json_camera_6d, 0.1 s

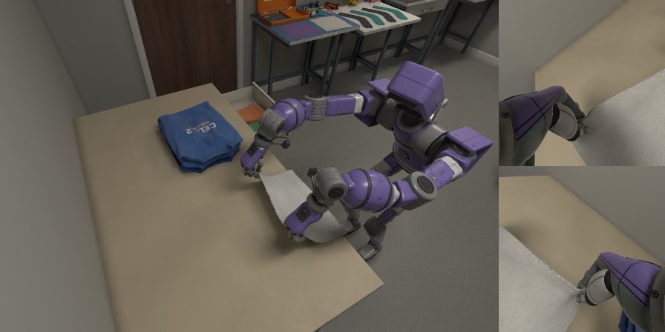R 26 32 1064, 17 59 79, -86 48 -18, 0, tips 11 40 125, 19 49 125, 4 52 126, -13 47 122. L 154 205 902, 17 60 78, 86 -48 18, 0, tips 16 -41 124, 20 -54 126, 4 -52 125, -12 -47 121. Base. Camera 1697, 2 -69 -73
{"right": {"position": [0.026, 0.032, 1.064], "rotation": [0.485, 0.644, -0.592, -0.857, 0.484, -0.177], "gripper": 0.000, "thumb": [0.011, 0.040, 0.125], "index": [0.019, 0.049, 0.125], "middle": [0.004, 0.052, 0.126], "ring": [-0.013, 0.047, 0.122]}, "left": {"position": [0.154, 0.205, 0.902], "rotation": [-0.480, -0.642, 0.597, 0.860, -0.477, 0.179], "gripper": 0.000, "thumb": [0.016, -0.041, 0.124], "index": [0.020, -0.054, 0.126], "middle": [0.004, -0.052, 0.125], "ring": [-0.012, -0.047, 0.121]}, "base": [0.000, 0.000, 0.000]}

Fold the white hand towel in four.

{"right": {"position": [0.022, 0.032, 1.063], "rotation": [0.485, 0.645, -0.590, -0.858, 0.480, -0.180], "gripper": 0.001, "thumb": [0.017, 0.065, 0.114], "index": [0.019, 0.035, 0.119], "middle": [0.005, 0.044, 0.122], "ring": [-0.013, 0.047, 0.122]}, "left": {"position": [0.151, 0.207, 0.901], "rotation": [-0.481, -0.639, 0.600, 0.861, -0.475, 0.183], "gripper": 0.000, "thumb": [0.017, -0.060, 0.115], "index": [0.020, -0.041, 0.121], "middle": [0.005, -0.047, 0.123], "ring": [-0.012, -0.048, 0.121]}, "base": [0.000, 0.000, 0.000]}
